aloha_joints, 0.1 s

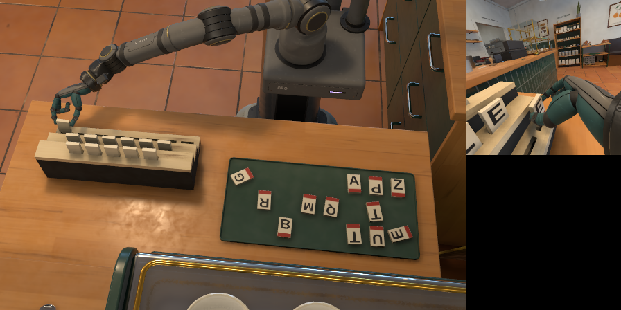R joints 56 74 -35 57 -48 -42 130, 374 -625 81, 84 -7 -53, 0 -99 14, 18, tips 13 18 104, 13 59 105, 5 38 53. Torso joints 520. Base. Camera 1171 -79 1334, -51 -6 -86, -10 99 -1
[0.980, 1.283, -0.613, 0.989, -0.837, -0.739, 2.265, 0.22, 0.013, 0.018, 0.104, 0.013, 0.059, 0.105, 0.005, 0.038, 0.053, 0.520, 0.000, 0.000, 0.000]

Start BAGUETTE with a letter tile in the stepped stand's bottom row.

[0.978, 1.288, -0.608, 0.995, -0.808, -0.741, 2.227, 0.04, 0.014, 0.031, 0.101, 0.014, 0.047, 0.102, 0.005, 0.037, 0.053, 0.520, 0.000, 0.000, 0.000]
